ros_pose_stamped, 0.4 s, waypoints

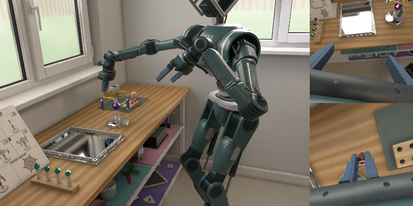R 572 -406 172, 21 -23 -95, -74 -67 0, 15. L 388 194 356, 59 -43 -68, -76 -60 -27, 110. Base. Camera 792 1293 660, -29 -90 -33, -95 31 -3
right_pose: {position: {x: 0.5722, y: -0.4065, z: 0.1721}, orientation: {x: 0.903, y: -0.401, z: 0.144, w: 0.061}}
right_gripper: {position: 0.0152}
left_pose: {position: {x: 0.3878, y: 0.1939, z: 0.3557}, orientation: {x: 0.802, y: -0.446, z: 0.395, w: 0.051}}
left_gripper: {position: 0.1100}
base: {forward: 0.0000, left: 0.0000, turn_left: 0.000}

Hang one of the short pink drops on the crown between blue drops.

right_pose: {position: {x: 0.6378, y: -0.2747, z: 0.2115}, orientation: {x: 0.912, y: -0.405, z: 0.064, w: 0.027}}
right_gripper: {position: 0.0002}
left_pose: {position: {x: 0.3878, y: 0.1939, z: 0.3558}, orientation: {x: 0.801, y: -0.446, z: 0.395, w: 0.051}}
